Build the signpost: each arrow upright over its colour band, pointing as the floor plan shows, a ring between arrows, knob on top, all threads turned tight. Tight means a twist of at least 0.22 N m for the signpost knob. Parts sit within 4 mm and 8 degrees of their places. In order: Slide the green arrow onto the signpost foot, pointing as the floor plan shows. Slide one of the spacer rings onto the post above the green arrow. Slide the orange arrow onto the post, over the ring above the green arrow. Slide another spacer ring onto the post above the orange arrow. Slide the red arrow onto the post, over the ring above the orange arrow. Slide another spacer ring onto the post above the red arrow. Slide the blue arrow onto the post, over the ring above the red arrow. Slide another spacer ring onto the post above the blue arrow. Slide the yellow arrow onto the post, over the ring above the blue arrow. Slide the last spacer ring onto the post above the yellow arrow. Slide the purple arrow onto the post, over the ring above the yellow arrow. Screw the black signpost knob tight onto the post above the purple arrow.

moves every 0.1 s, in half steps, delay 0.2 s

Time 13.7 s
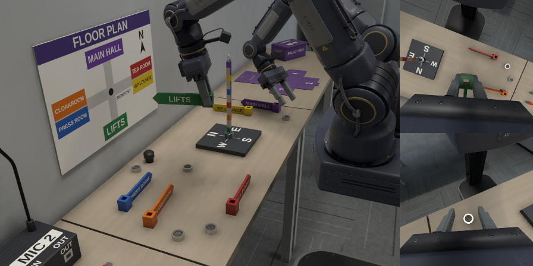C526 R580638588548571449427500431053e590532596 L506595495524597493470500405026e540506447

L505454511500564500500
L507458511500564500500
L505462513500562500500e496502507
L506464517500562500500
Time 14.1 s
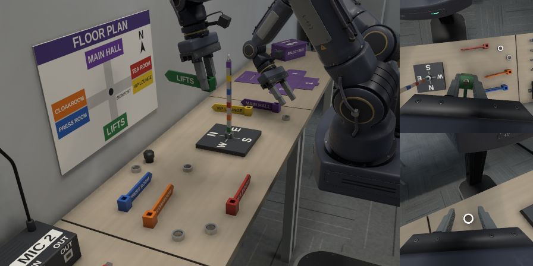C526 R580638588548571449427500431053e590532596 L506586497519597482431500428026e541505448

L507466519500564500500
L507472521500562500500
L508474525500564500500
L509476529500564500500
